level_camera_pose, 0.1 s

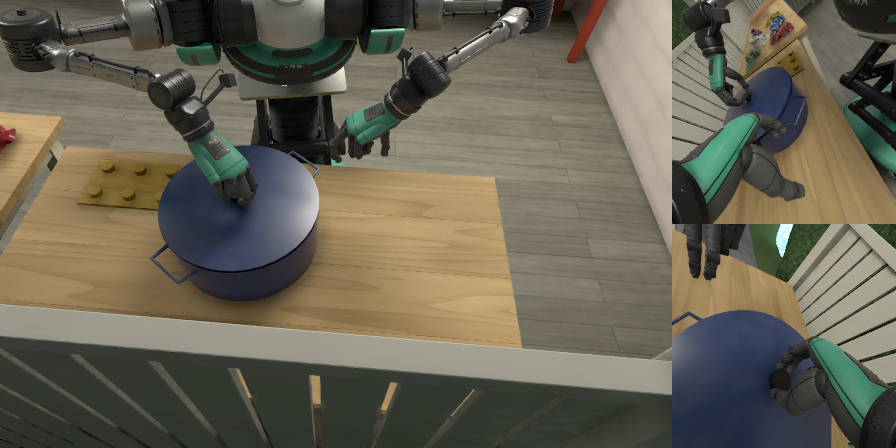R -178 692 583, -1 100 -1, 75 0 -66, 27, tips 16 25 124, 25 66 125, 6 67 125, -10 43 56, -22 42 51. L 67 689 691, 0 100 0, 99 0 12, 83, tips 15 2 124, 24 -96 126, 6 -96 125, -10 -40 66, -21 -39 60. Base. Camera 854, 2 81 59, 100 -2 0
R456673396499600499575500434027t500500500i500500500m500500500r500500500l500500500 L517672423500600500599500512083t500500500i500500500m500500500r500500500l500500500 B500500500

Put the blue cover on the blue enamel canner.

R456674396499600499575500434011t504534487i497481493m499484493 Lr500500499
